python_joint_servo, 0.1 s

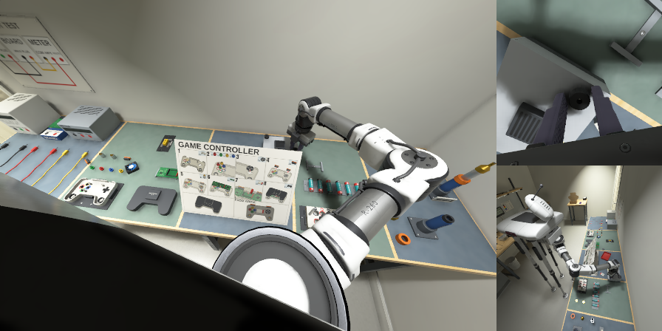R joints 42 94 -102 86 -85 78 74, 812 2 75, 0 0 -100, -50 -86 0, 31. Torso joints 674. Base. Head 21 54. Camera 239 26 656, 56 21 -80, 35 -94 0
arm.servo_j([0.734, 1.637, -1.785, 1.507, -1.491, 1.358, 1.287])
arm.gripper.move(0.031)
torso.move(0.674)
base.move(0.000, 0.000, 0.000)
head.move(0.358, 0.934)

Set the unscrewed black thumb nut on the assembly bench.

arm.servo_j([0.730, 1.649, -1.799, 1.506, -1.477, 1.345, 1.810])
